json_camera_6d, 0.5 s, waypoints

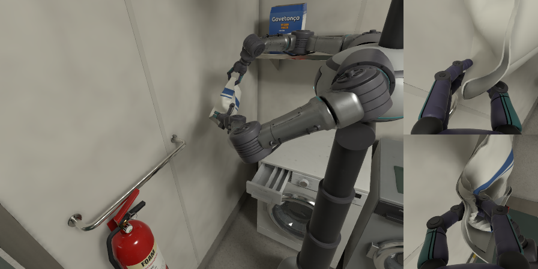R 124 -220 894, -38 59 71, 74 66 -16, 0, tips 0 -6 95, 8 3 97, -8 7 95. L 63 -81 902, -36 -28 89, 80 40 45, 0, tips 0 3 97, 8 -3 98, -8 -2 97. Camera 1803, -13 -83 -54
{"right": {"position": [0.124, -0.220, 0.894], "rotation": [0.561, -0.462, 0.687, 0.736, 0.658, -0.159], "gripper": 0.000, "thumb": [0.000, -0.006, 0.095], "index": [0.008, 0.003, 0.097], "middle": [-0.008, 0.007, 0.095]}, "left": {"position": [0.063, -0.081, 0.902], "rotation": [0.482, -0.873, -0.077, 0.800, 0.402, 0.446], "gripper": 0.000, "thumb": [0.000, 0.003, 0.097], "index": [0.008, -0.003, 0.098], "middle": [-0.008, -0.002, 0.097]}}

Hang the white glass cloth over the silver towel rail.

{"right": {"position": [0.124, -0.220, 0.894], "rotation": [0.561, -0.462, 0.687, 0.736, 0.658, -0.159], "gripper": 0.000, "thumb": [0.000, 0.022, 0.069], "index": [0.008, -0.024, 0.076], "middle": [-0.008, -0.015, 0.081]}, "left": {"position": [0.036, -0.125, 0.841], "rotation": [0.753, -0.566, 0.335, 0.430, 0.809, 0.401], "gripper": 0.000, "thumb": [0.000, -0.029, 0.063], "index": [0.008, 0.027, 0.074], "middle": [-0.008, 0.025, 0.076]}}
